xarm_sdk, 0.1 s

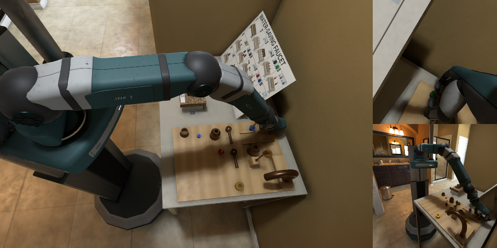R 697 336 10, -3 17 -99, 97 23 0, 15, tips 17 26 106, 17 68 108, 6 43 74. Base. Camera 408 -140 772, -10 46 -88, 97 26 2
arm.set_servo_cartesian([696.8, 335.7, 10.1, 179.7, -9.9, 103.1])
arm.set_gripper_position(129)
arm.move_thumb(16.9, 26.1, 106.1)
arm.move_index(17.1, 67.9, 107.9)
arm.move_middle(6.2, 43.5, 74.4)
base.move(0.0, 0.0, 0.0)

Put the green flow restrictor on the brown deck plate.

arm.set_servo_cartesian([696.8, 335.5, 10.1, 179.7, -10.0, 103.1])
arm.set_gripper_position(69)
arm.move_thumb(17.9, 31.1, 106.1)
arm.move_index(18.1, 62.9, 107.9)
arm.move_middle(6.2, 43.5, 75.0)
